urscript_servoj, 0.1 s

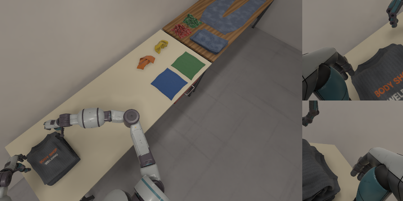R joints 126 31 -82 84 75 -50 20, 936 12 969, 17 16 -97, 78 58 23, 71, tips 21 12 154, 30 104 155, 5 104 155. L joints 141 54 -94 96 79 -71 39, 847 286 1004, -6 1 -100, -99 9 6, 71, tips 21 -13 153, 30 -104 155, 6 -104 155. Torso joints 282. Base. Camera 190 -249 2178, 28 -33 -90, -73 -68 2
servoj([2.2035, 0.5490, -1.4282, 1.4627, 1.3100, -0.8664, 0.3546]) # right
rq_move(103) # right
set_thumb([0.021, 0.012, 0.154]) # right
set_index([0.030, 0.104, 0.155]) # right
set_middle([0.005, 0.104, 0.155]) # right
servoj([2.4668, 0.9475, -1.6373, 1.6676, 1.3822, -1.2382, 0.6725]) # left
rq_move(104) # left
set_thumb([0.021, -0.013, 0.153]) # left
set_index([0.030, -0.104, 0.155]) # left
set_middle([0.006, -0.104, 0.155]) # left
set_torso([0.282])
set_base([0.000, 0.000, 0.0000])

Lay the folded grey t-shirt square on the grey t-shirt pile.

servoj([2.2374, 0.4905, -1.4636, 1.4686, 1.1853, -0.9718, 0.5993]) # right
rq_move(93) # right
set_thumb([0.021, 0.009, 0.154]) # right
set_index([0.030, 0.106, 0.155]) # right
set_middle([0.005, 0.106, 0.155]) # right
servoj([2.4386, 0.9248, -1.6329, 1.6275, 1.3510, -1.1952, 0.6654]) # left
rq_move(96) # left
set_thumb([0.021, -0.010, 0.153]) # left
set_index([0.030, -0.105, 0.155]) # left
set_middle([0.006, -0.105, 0.155]) # left
set_base([0.000, 0.000, 0.0002])
